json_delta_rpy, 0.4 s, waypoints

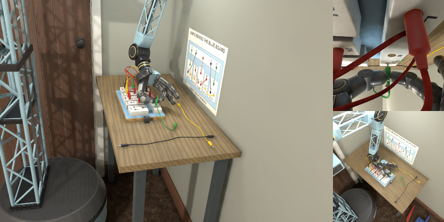R 534 -183 70, 19 -76 -63, 98 19 7, 3, tips 0 -14 158, 30 94 176, 0 12 162, -30 95 176. Camera 265 -1342 616, 24 86 -44, 97 -23 8

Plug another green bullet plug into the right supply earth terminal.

{"arm": {"position": {"x": -0.1, "y": -0.5, "z": -1.8}, "rotation": {"roll": 2.7, "pitch": 0.4, "yaw": -0.2}, "grip": 0.00, "thumb": {"thumb_x": 0.0, "thumb_y": 14.4, "thumb_z": -9.6}, "index": {"index_x": 0.0, "index_y": -1.1, "index_z": 0.9}, "middle": {"middle_x": 0.0, "middle_y": -25.4, "middle_z": -18.1}, "ring": {"ring_x": 0.0, "ring_y": -0.4, "ring_z": 0.5}}}
